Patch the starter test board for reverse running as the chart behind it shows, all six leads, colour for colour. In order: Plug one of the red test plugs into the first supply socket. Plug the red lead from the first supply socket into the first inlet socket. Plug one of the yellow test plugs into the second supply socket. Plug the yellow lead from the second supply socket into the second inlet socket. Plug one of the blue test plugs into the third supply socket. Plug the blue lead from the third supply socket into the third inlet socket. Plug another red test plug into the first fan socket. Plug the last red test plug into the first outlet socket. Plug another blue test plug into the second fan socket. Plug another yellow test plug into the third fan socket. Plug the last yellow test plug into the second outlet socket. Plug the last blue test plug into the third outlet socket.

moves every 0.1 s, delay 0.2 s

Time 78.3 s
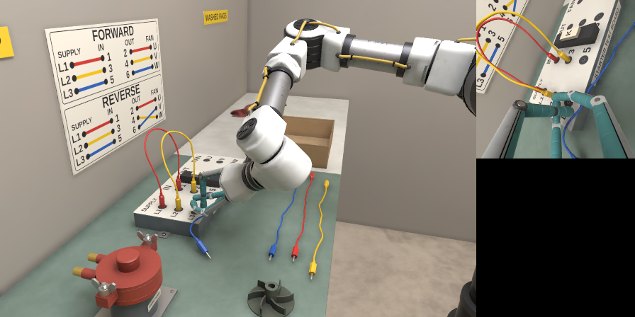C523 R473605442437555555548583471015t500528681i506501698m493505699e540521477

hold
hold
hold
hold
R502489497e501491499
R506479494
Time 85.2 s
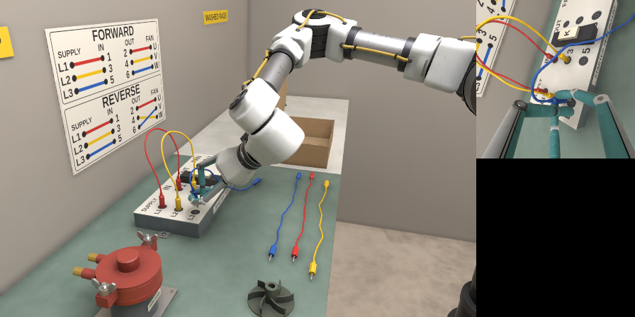C523 R473601443441565548552576461020t500528681i509500698m489504699e545515484

hold
hold
hold
hold
R501500499497500503500
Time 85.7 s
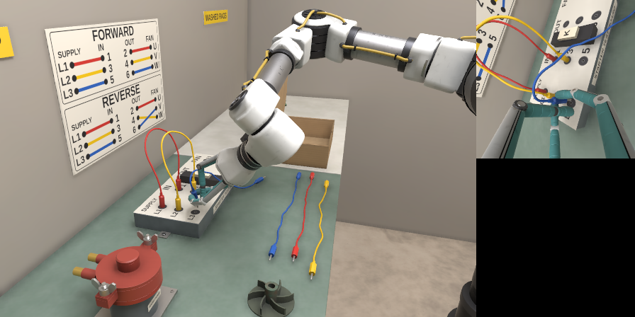C523 R473601443441565548552576461020t500528681i509500698m489504699e544515484

R502500499493500507500
R503501500490500510500e512505519
R503501500490500510500
R502500500493500507500
hold
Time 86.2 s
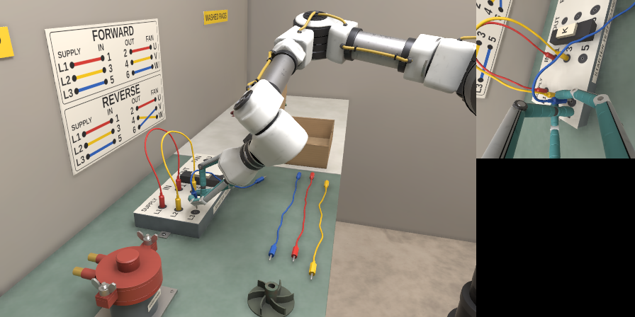C523 R473602443437564544548576457020t500528681i509500698m489504699e546517487

hold
R501499498
hold
hold
R501500499500500501500
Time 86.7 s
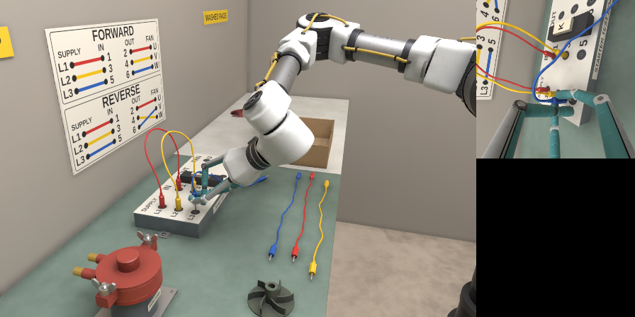C523 R473602443433563540543576452020t500528681i509500698m489504699e548517490

R501501499500500502500
R501504500
R500506499500500502500
R501509499
R501509499500499501500
R502509500500493500500
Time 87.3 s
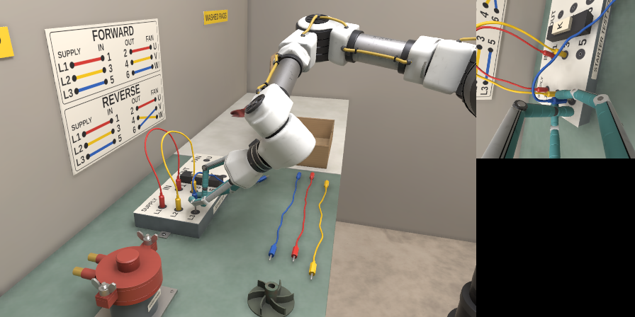C523 R473603443432562540542577452020t500528681i509500698m489504699e548519490

R503507501500486500500
R503508503500480499500e526496529
R503507504500479499500e529494531
R503507503500484499500e522496522
hold
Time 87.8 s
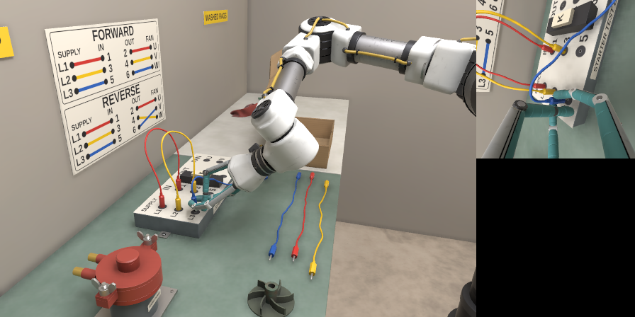C523 R473606443427561531546578457019t500528681i508497697m488501699e552520494

R501502499500496500500
hold
hold
hold
Ri508505499m490506500
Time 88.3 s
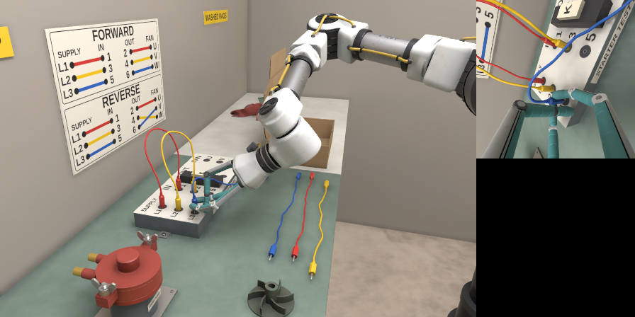C523 R473608443424561521552577464020t500528681i508496696m488502699e557518500

Ri507504498m491505499
Ri507504498
Ri510507501m496503500
Ri505508503m501502501
Ri502507504m503502501
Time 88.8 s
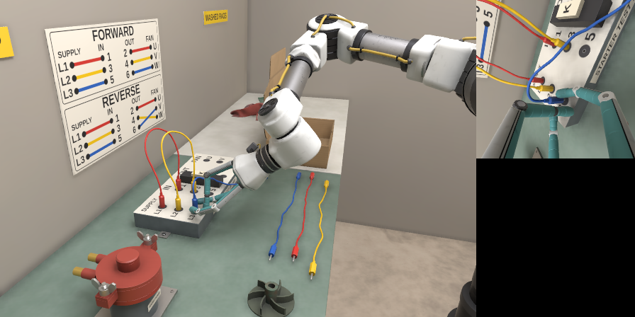C523 R473608443424561521552577464029t500528681i514500694m480507698e557518500

Ri498504503
Ri498502502
Rm501501500
hold
hold
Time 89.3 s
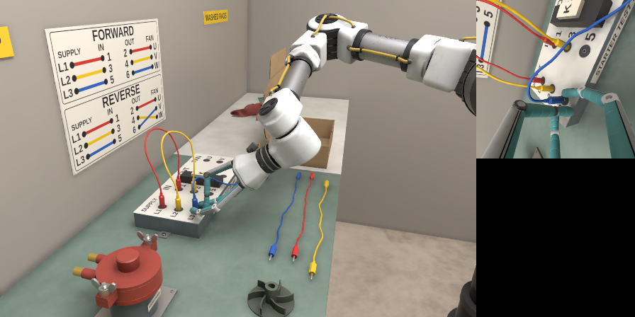C523 R473608443424561521552577464032t500528681i518509699m482509699e557518500

R498486500505497499500
R495474500509493499500i500501500
R488468501513490498500
R483473503513490498500e503474496
R485485503510492498500
R490496501
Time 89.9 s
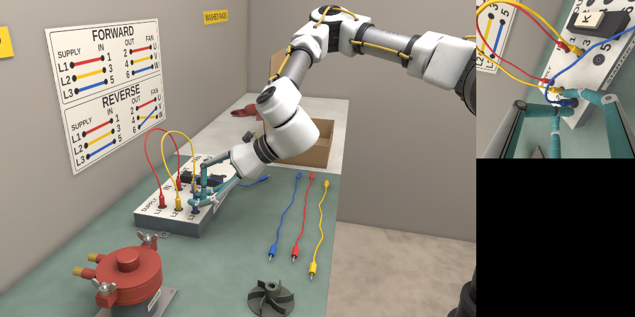C523 R471601444423560521556579476032t500528681i517510699m483510699e558513499

R497503499
R500506499
R501507499
R501507499
R502509499
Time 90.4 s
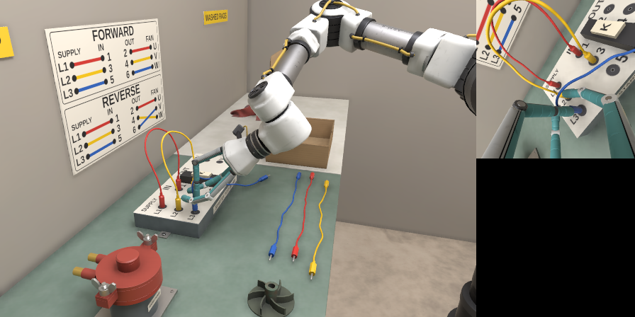C523 R468600445423560521558580484032t500528681i517510699m483510699e558510498

R502511499t500502499
R503513499t500505498
R503515499t500508496
R503515499t500510496
hold
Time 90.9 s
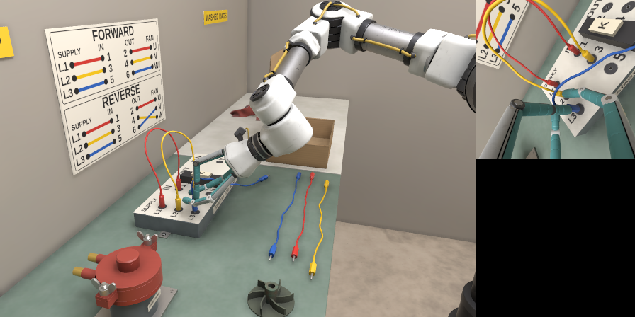C523 R468601444423560521558580484030t500524683i517510699m483510699e557511498

Rt500510496
hold
Rt500511494
Rt500511494
R502505499e499499498
R505495498e503494501
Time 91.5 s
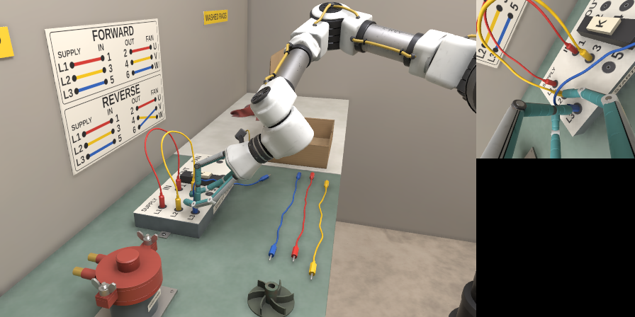C523 R469602444423560521558580484031t500525683i517510699m483510699e557512498

R515485496e508489504
R533476492501500500500t500510494e512485507
R543472498503497495500e523476513
R546478511505492486500t500501500e538469521
R538486526508487477500
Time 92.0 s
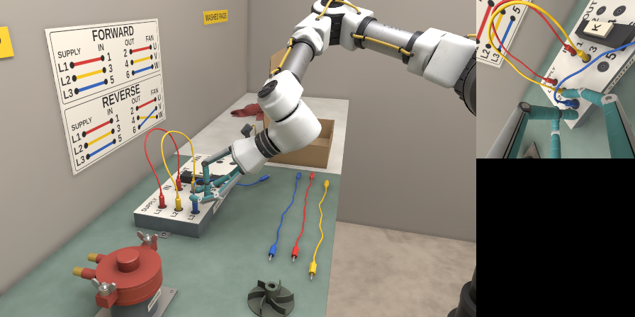C523 R474598443423561521559579485038t500536677i517510699m483510699e559509498

R530493536508484472500
R523496540509482470500
R519497540508482469500e536495520
R517499540509481469500e525508518
R517502541509481468500e514512513
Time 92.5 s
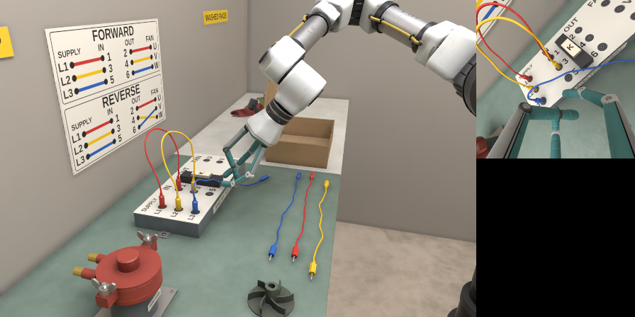C523 R490595455444581516583556506038t500536677i517510699m483510699e576497507

R519506542509481468500e505510507
R520508543509481468500e496509501
R521511544510481468500e490518501
R521516545510481468500
R522520546510481468500
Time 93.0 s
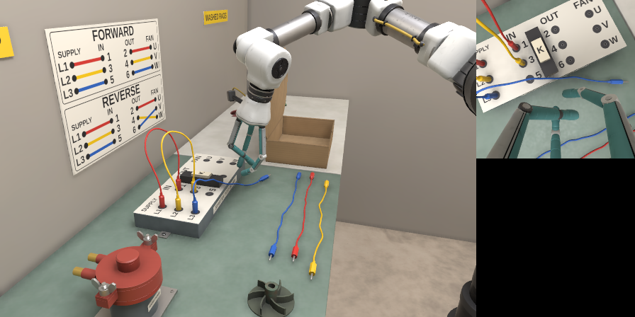C523 R500598473480597517593513533038t500536677i517510699m483510699e582499511

R522522547510481468500e479519494
R523524547510481469500e477523493
R523525546510482470500e476524491
R521524541509484473500
R517519534507487478500
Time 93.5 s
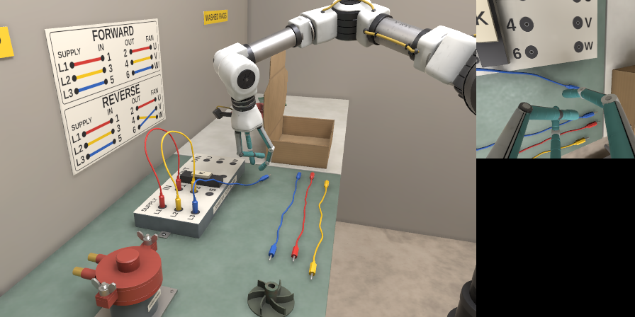C523 R513608495521593531574464557038t500536677i517510699m483510699e572509509

R512512522505491485500
R508506512
R504501504502498496500
R502499500501499499500
R501499499
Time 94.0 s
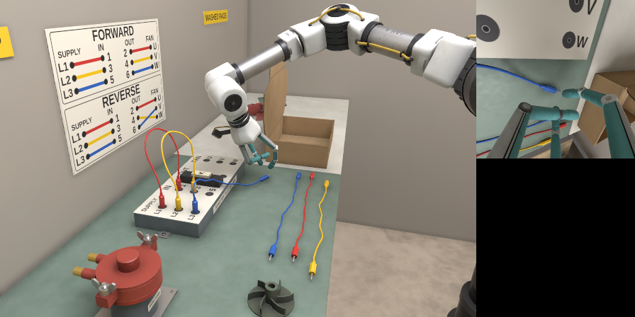C523 R519613505536584540557446562038t500536677i517510699m483510699e567513507

hold
R500500499
R498505497500501500500
R497512496500502500500
R496518495
R496521496
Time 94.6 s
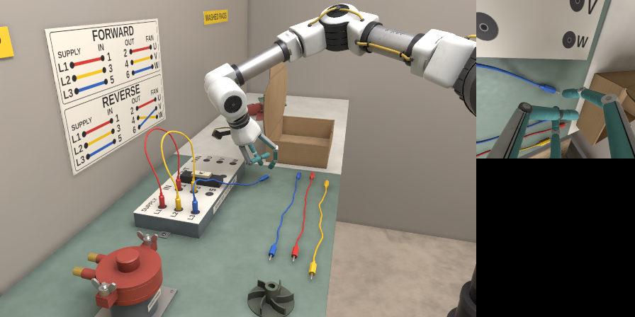C523 R519614505536584540556446562038t500536677i517510699m483510699e567513506

R498520497
R499517498
R501511499
R501505499
hold
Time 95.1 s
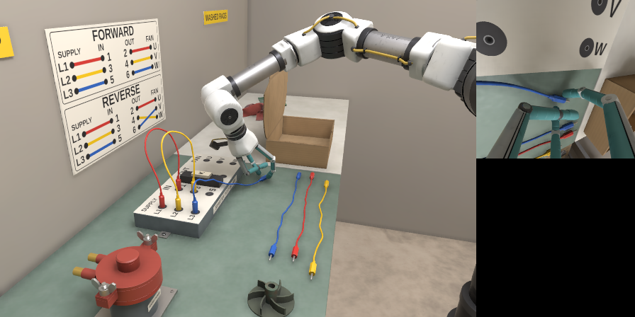C523 R517622504537584540557446561038t500536677i517510699m483510699e563518505

hold
Rt500497501i492495500m507496501
Rt500493503i489493498m511494498
Rt500493503i489493498m512493498
Rt500495502i487492496m513491495
Ri486491495m514490494
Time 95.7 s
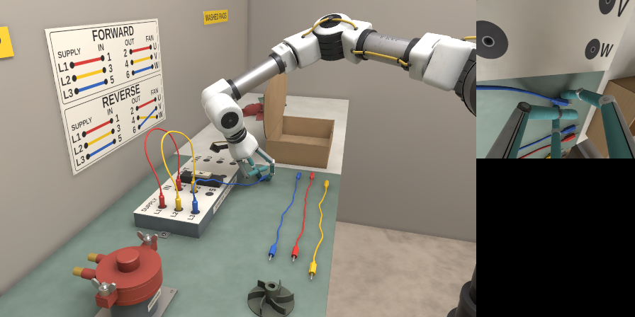C523 R517623504537584540557446561026t500531679i511507699m489507699e563519505

hold
Ri487494495m514493494
Rm513495495
hold
hold
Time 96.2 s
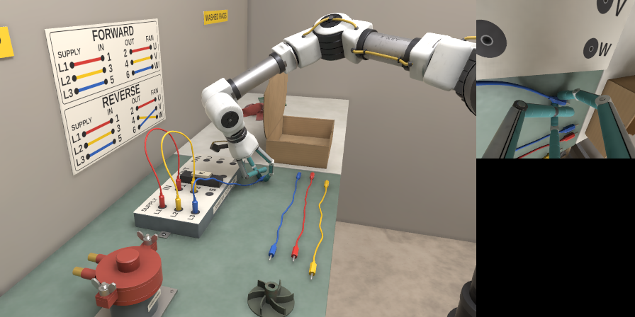C523 R517623505537584540557445561021t500528681i510504699m490503698e563519505

R500490498
R500478498500501501500
R497462495500504506500
R495453491500508511500
R490454485499513519500
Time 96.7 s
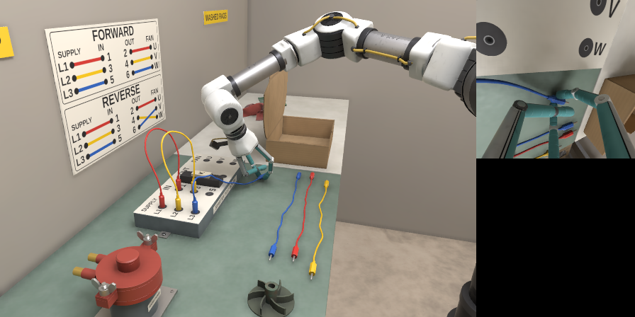C523 R517619504537584540558446561020t500528681i510501698m489501698e564518505

R487462481498518525500
R485469477498520529500
R485473476498521530500
R484475475498521530500
R484476475498521530500
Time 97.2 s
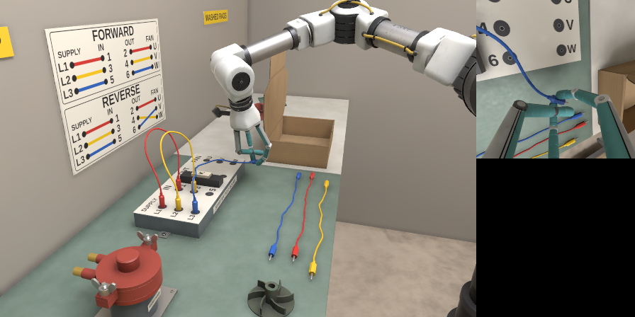C523 R511604498517593533583468547020t500528681i510501698m489501698e574509510

R484478475498522531500
R484480474498522531500
R484484473498522531500
R483488471498521531500
R483492470498521531500
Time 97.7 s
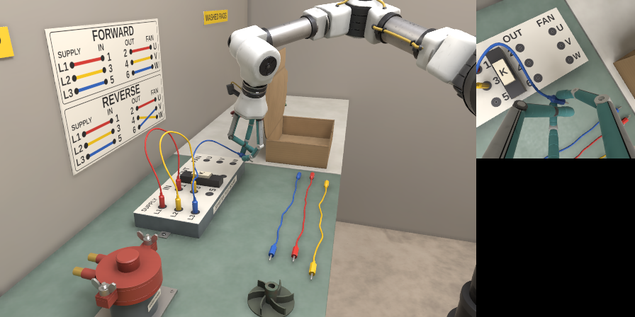C523 R502596488485594531598509519020t500528681i510501698m489501698e583506514

R482495468498521531500
R482499467498521531500
R481502466498521531500e468502482
R481505465498521532500
R480506466498521531500
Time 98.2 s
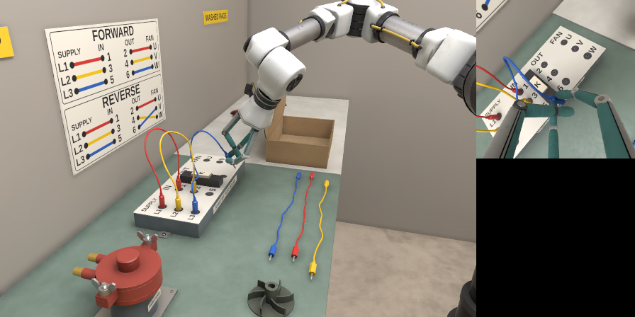C523 R491593475454580540583554488020t500528681i510501698m489501698e577505511

R480511469498520529500
R481516475499517525500
R485521484499512517500
R490521494
R494515500
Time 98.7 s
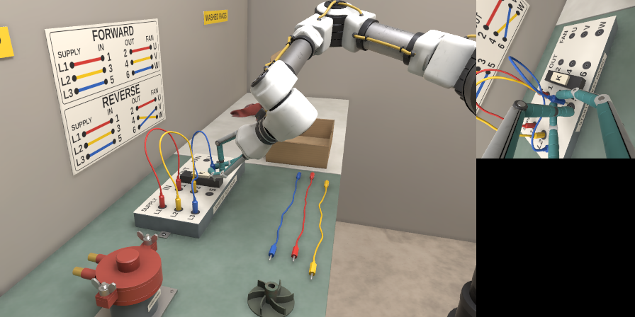C523 R482596466440561552554578470020t500528681i510501698m489501698e561510501

R498508501500500502500
hold
hold
hold
R502503498502500500500e497499498
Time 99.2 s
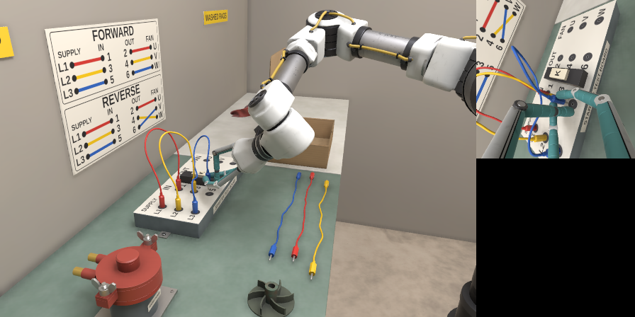C523 R480601465439558554548581468020t500528681i510501698m489501698e556516498

R503506498503500500500
R503509497
R502509498
R501509498
R501509499500502500500
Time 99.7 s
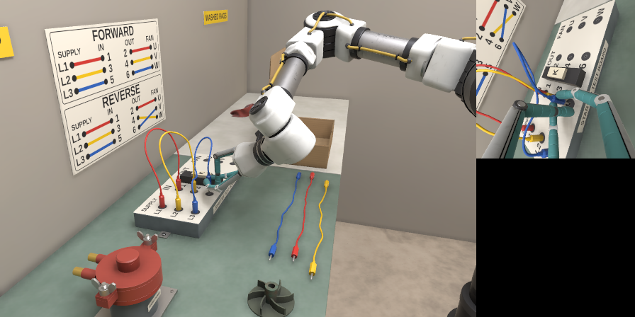C523 R481604465438557555548582470020t500528681i510502698m489501698e554517497

R500509497500508500500
R499508496500514499500
R497507495500519499500
R497507495500521499500
R498505496500516500500
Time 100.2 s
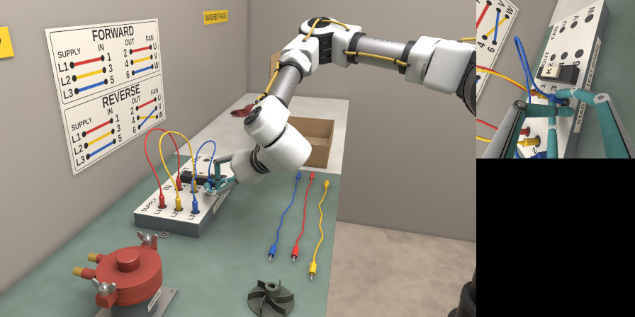C523 R481607465446557562544582464020t500528681i511498698m490497697e549521492

hold
hold
hold
hold
Ri501502499m498503499
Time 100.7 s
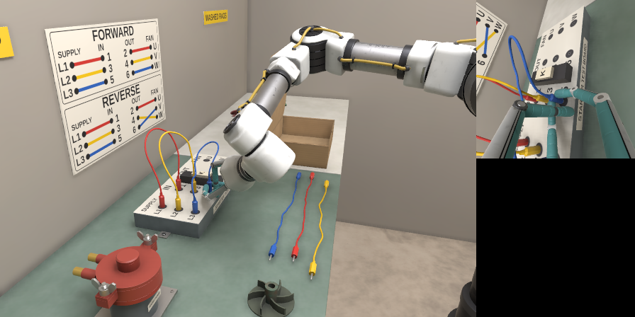C523 R481608465455557569539582458020t500528681i511498697m490497697e545525487

Ri508505499m493504498
Ri507504498
Ri508505498m492505498
R501499499i504506501m494507502
Ri501506503m498507504
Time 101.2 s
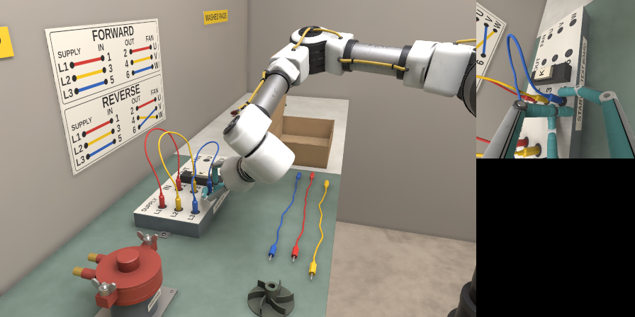C523 R481609465455557569539582458029t500528681i518502695m483502694e545525487

Ri498505503m502504503
Ri497502502m502502502
Ri498501501m502501501
Ri499501501
Rm501501501
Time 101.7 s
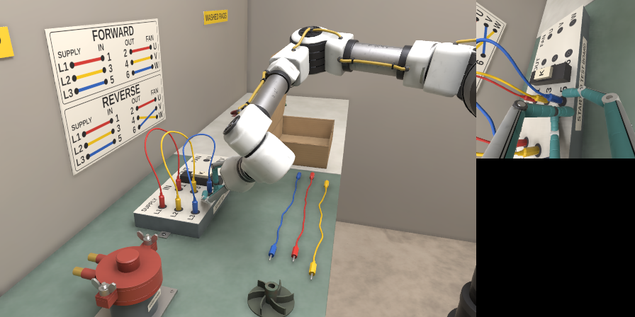C523 R481609465455557569539582458033t500528681i518509699m482509698e545525487

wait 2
R499485501498502501500
R496472505496503502500e509484509
R492466512494505504500e514481515
R489471516494505504500
R490485514
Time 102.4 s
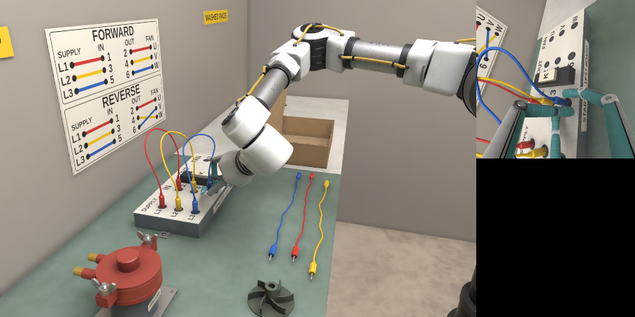C523 R480603466456558568536581454032t500528681i517510699m483510699e547521489

R493496508
R498503503
R500506500
R501507499
R501507499t500499500
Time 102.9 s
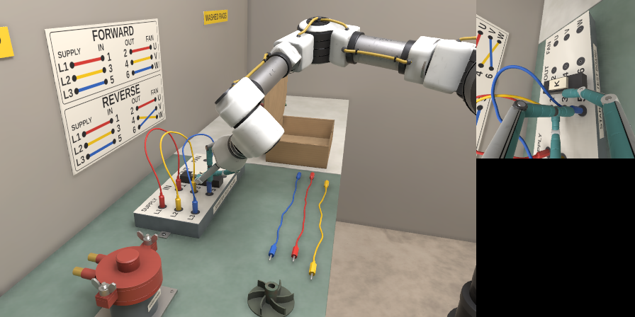C523 R477600470457560567533580450033t500528681i517510699m483510699e550520492

R501509498500500500500
R501511498t500502500
R502513498t500505500
R502514498t500508499
hold
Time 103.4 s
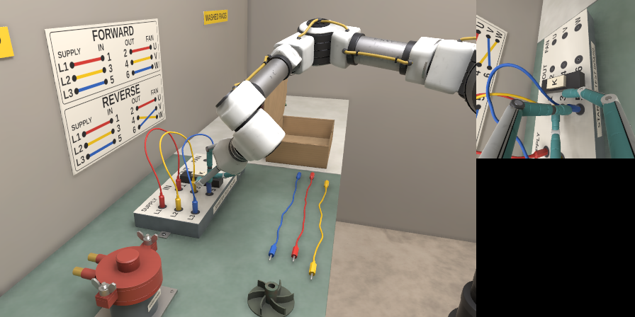C523 R477601470456560567532580450029t500524682i517510699m483510699e549521491

Rt500510496
Rt500510496
hold
hold
R501500499
R504489495t500510496
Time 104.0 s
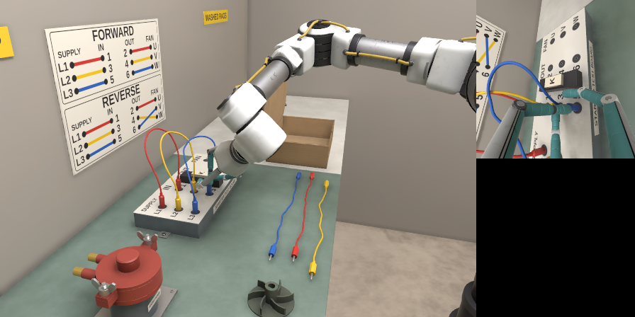C523 R478602469456560567532580449030t500524685i517510699m483510699e549522491

R514480481501499499500e497485494
R527473469501497498500e495470487
R536475475502490491500t500502499e504464495
R540483491504483483500t500501500
R540492510504478476500
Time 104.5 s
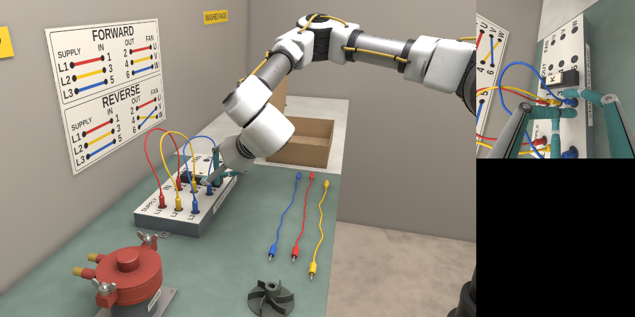C523 R484596462456561566537579451036t500534681i517510699m483510699e548514489

R538497521504475473500
R536499525504474473500
R535500526504473473500e548495540
R533500525505473473500
R533500526505473472500
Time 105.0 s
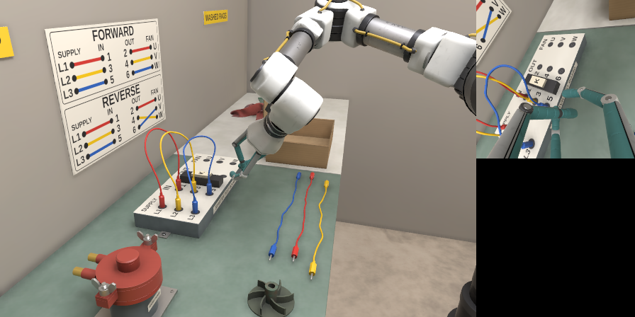C523 R498595467458572556572563472037t500535681i517510699m483510699e560507499

R533501525505473472500
R533502526504473472500
R534504526504473472500
R535506527505473472500
R535507527505473473500
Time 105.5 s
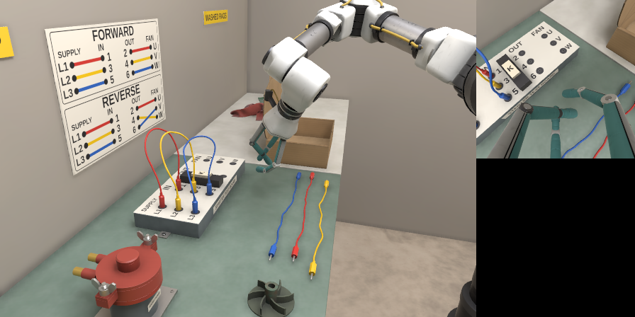C523 R512596478470583546595530508037t500535681i517510699m483510699e579505512

R536509527505473473500e533505514
R536511527504473472500e531505513
R537512527505473472500e526509511
R538514528505473472500e525514511
R539516529505473472500e523516510
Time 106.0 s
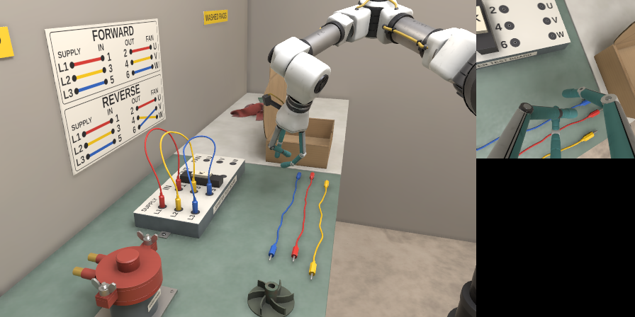C523 R528601489487589543589492545037t500535681i517510699m483510699e594506519

R539518529504473472500e524522511
R540518529505473472500e521521509
R539518528505474473500e520516508
R538517527505475475500
R531515522504479478500
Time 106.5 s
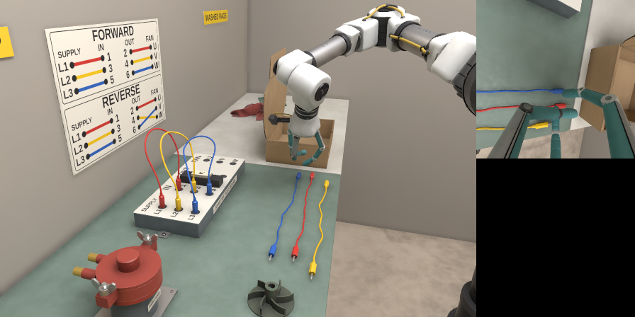C523 R545608501505588546556459572037t500535681i517510699m483510699e604513523

R525511517503484483500
R515506509502490489500
Re507507502
R503500500500498498500
hold
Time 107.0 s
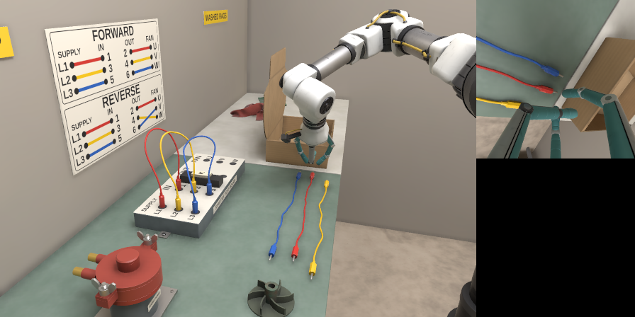C523 R557613510515584552524446580037t500535681i517510699m483510699e608516524

hold
hold
R499504495
R497510491500501500500
R496517488500502500500
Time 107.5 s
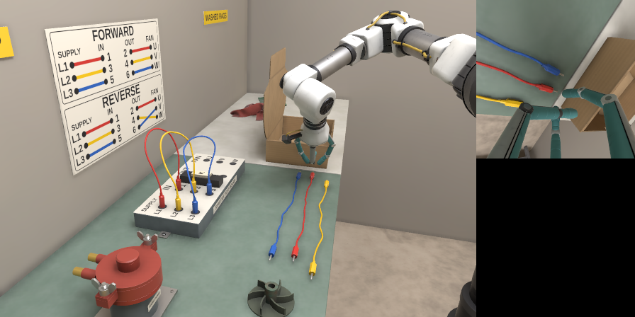C523 R557614510515584552523446581037t500535681i517510699m483510699e608517524

R496521488
R498521491e488512499
R500518495e493514499
R501511498e499511500
Re503508501
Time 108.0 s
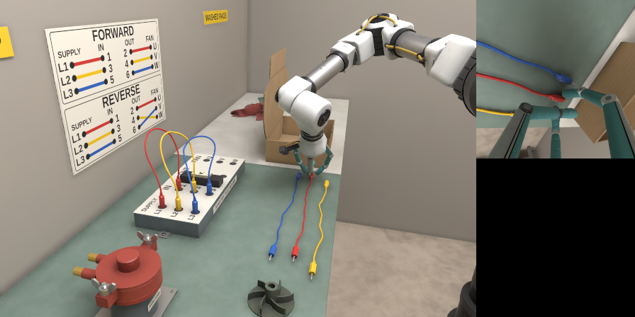C523 R556621506516584552524445580037t500535681i517510699m483510699e601519523

R500501499500500501500
hold
hold
hold
Rt500496500i489493498m511493498
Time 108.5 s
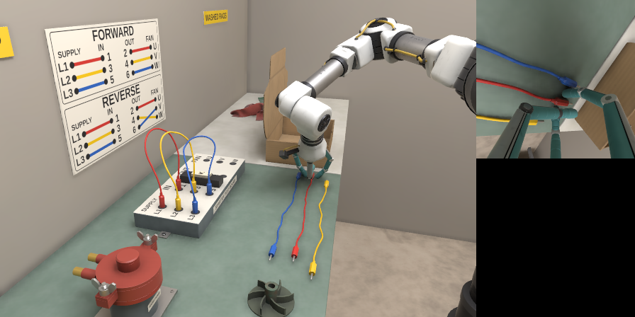C523 R556623506516584552525446580037t500535681i517510699m483510699e601522524

R501498499t500494500m512493497
Rt500494500i489493498m512492497
Ri488493497m512492496
Ri487493496m512492496
Rm512494496
hold
